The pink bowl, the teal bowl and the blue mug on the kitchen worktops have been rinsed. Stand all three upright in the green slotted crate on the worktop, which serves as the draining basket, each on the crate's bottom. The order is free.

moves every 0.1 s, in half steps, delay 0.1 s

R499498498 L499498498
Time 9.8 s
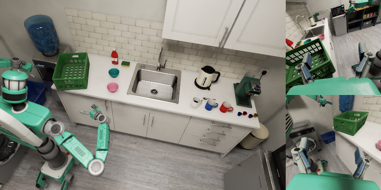C551 R408806455426523563567528569116e447802336 L288794536594524477476502403116e179749494

L507500510499498504500
L523504529499492510500
L536508548499486518500
L546510559497480524500
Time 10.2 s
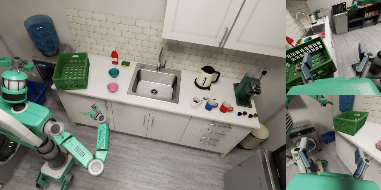C551 R408806455426523563567528569116e447802336 L292795542593530482481500402116e185745498

L547508561496478528500
R499496498 L546508559496476530497
L542510556497474530500
L540510555497474530497
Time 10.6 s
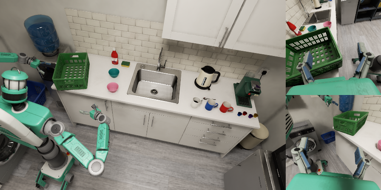C551 R408806455426523563567528569116e447802336 L302798554587549495497495400113e202733501

L542510558497476530500
L544510563497476532497
L544510558496478528500
L539508553498482520500
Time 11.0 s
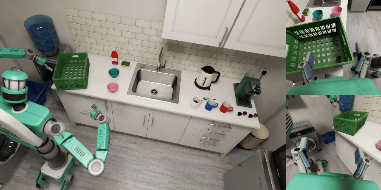C551 R408806455426523563567528569116e447802336 L311800567575566506514493401107e226724503

L525506536499488512500
hold
L496498501
hold
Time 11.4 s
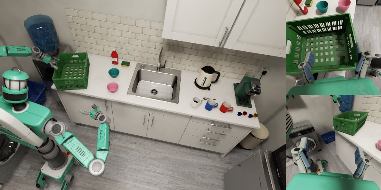C551 R408806455426523563567528569116e447802336 L315801571570571510520493402107e234724503

hold
hold
hold
L497496497
hold
